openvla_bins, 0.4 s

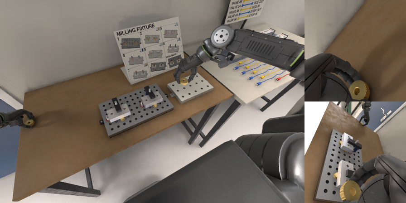R 135 -90 556, 0 61 79, -100 2 -2, 28, tips 13 19 105, 19 60 105, 6 59 105, -9 36 47, -18 35 42. L -601 103 638, 0 61 79, 20 78 -60, 28, tips 13 -18 104, 20 -59 105, 5 -60 105, -8 -34 54, -18 -33 49. Base. Camera 583, 0 -61 -79

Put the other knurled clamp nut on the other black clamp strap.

123 127 131 128 126 125 40 128 128 128 128 128 128 128 128 128 128 128 128 128 128 128 131 116 114 127 127 127 40 128 129 128 129 129 128 128 129 128 128 128 127 129 128 127 128 128 128
